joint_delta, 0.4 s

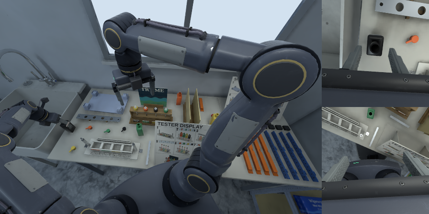R joints -28 12 10 88 -18 92 39, 367 -84 453, 0 0 -100, 0 -100 0, 110. L joints 20 60 5 49 -15 55 -42, 671 374 123, 23 -12 -97, -46 -89 0, 54. Torso joints 592. Base. Head -25 52. Camera 41 -31 799, 56 -26 -79, -42 -91 0

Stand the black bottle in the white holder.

R500499500501500500500500 L505562500456499482490500 B500500500 E501500
